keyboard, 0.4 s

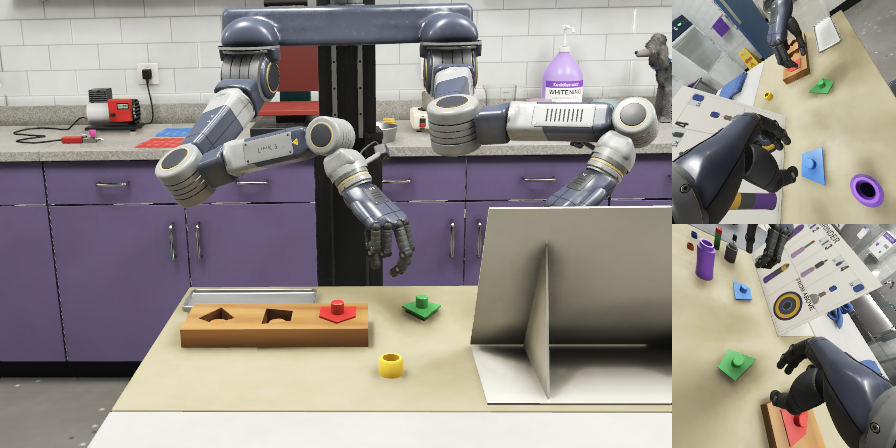R 77 420 1260, 0 100 0, 71 1 -71, 33, tips 15 23 125, 24 71 126, 6 71 125, -10 40 66, -21 39 59. L 367 397 1235, 0 100 0, 93 0 38, 33, tips 15 -23 124, 24 -71 125, 6 -71 125, -10 -40 66, -21 -39 60. Base. Camera 1324, -1 27 96, 100 2 0

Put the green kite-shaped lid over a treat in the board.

R> d27 f4 w14 q28
